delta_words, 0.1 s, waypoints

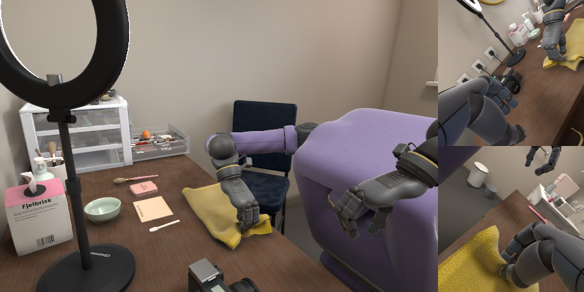R 68 389 577, 1 100 -3, 42 -3 -91, 2, tips 16 27 106, 26 45 107, 7 45 107. L 252 275 398, -9 100 0, 99 9 14, 29, tips 17 -18 106, 26 -62 106, 7 -62 106. Camera 420, 0 30 95, 100 -1 0

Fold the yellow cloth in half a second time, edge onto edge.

R left 10 up 31 away 22 tipaway 2 tipleft 1 close 2t505533484i500479487m500487493 L near 1 tipaway 0 close 1t500500500m500500500
